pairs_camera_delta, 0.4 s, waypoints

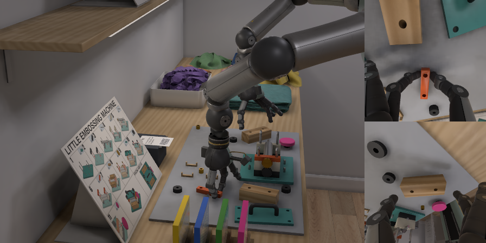R 278 1 1948, 18 98 5, 86 -19 47, 118, tips 0 -69 145, 23 102 129, 0 67 147, -23 103 129. L 105 206 1544, 0 94 35, -51 30 -81, 16, tips 0 18 145, 23 -100 131, 0 -16 147, -23 -99 132. Base. Camera 765, -1 -94 -35

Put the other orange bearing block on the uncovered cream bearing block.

R: position x=+0 y=+0 z=+0 rotation rx=+0.1 ry=+0.4 rz=+0.3 grip=+1 thumb thumb_x=+0 thumb_y=-2 thumb_z=+0 index index_x=+0 index_y=+0 index_z=+0 middle middle_x=+0 middle_y=+0 middle_z=+0 ring ring_x=+0 ring_y=+0 ring_z=+0 | L: position x=+0 y=+1 z=+0 rotation rx=-0.1 ry=+0.0 rz=+0.0 grip=-16 thumb thumb_x=+0 thumb_y=-14 thumb_z=-6 index index_x=+0 index_y=+7 index_z=+5 middle middle_x=+0 middle_y=+21 middle_z=-10 ring ring_x=+0 ring_y=+6 ring_z=+5 | base forward=+1 left=+1 turn_left=+0.0
